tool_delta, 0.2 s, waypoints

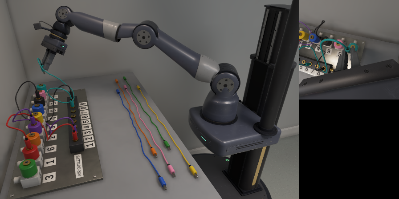R -432 347 923, -42 82 -40, -74 -4 68, 11. Base. Camera 498, 0 48 88, 100 0 0

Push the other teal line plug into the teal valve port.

R495509534500508508489 B500500500
